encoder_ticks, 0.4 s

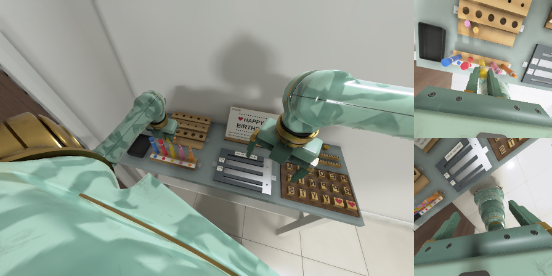R joints 100 9 -97 106 126 -99 126, 348 25 1130, 0 0 -100, 0 -100 0, 110. L joints -8 33 14 123 83 -134 -104, 324 412 973, 16 6 -98, 35 -94 0, 19. Torso joints 458. Base. Camera 93 45 1488, 50 36 -79, 59 -81 0
3186,2150,941,3250,3477,925,3482,110,1962,2422,2210,3447,2989,525,867,19,458,0,0,2048

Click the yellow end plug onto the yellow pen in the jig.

3186,2150,941,3250,3477,925,3482,110,1952,2389,2200,3410,2899,600,787,0,458,0,0,2048
